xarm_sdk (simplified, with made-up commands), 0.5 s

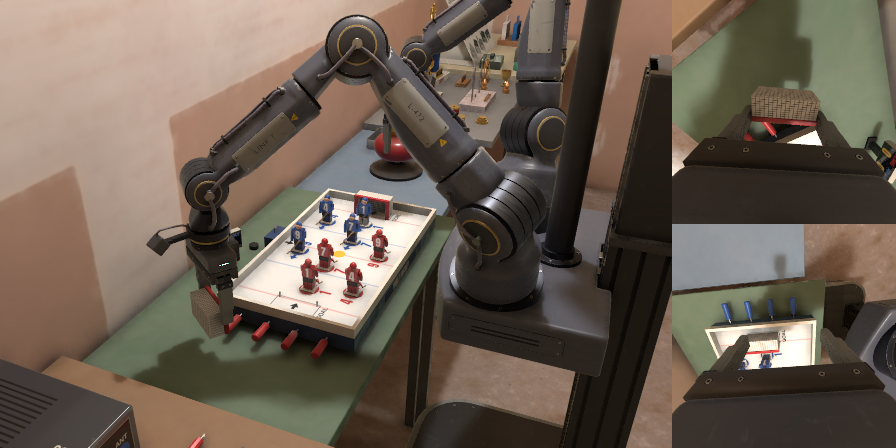R 330 -227 182, 0 0 -100, -100 3 0, 103. L 497 362 97, 0 0 -100, 81 -58 0, 86. Base. Camera -46 1136 746, 34 -81 -47, -92 -38 0
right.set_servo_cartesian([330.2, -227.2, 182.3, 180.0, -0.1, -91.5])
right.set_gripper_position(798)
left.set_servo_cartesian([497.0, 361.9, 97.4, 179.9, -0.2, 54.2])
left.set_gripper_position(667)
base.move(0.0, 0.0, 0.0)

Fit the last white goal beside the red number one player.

right.set_servo_cartesian([330.3, -227.8, 182.3, 180.0, -0.1, -91.5])
left.set_servo_cartesian([416.3, 248.9, 117.5, 180.0, -0.1, 86.2])
left.set_gripper_position(591)
base.move(0.0, 0.1, 0.0)
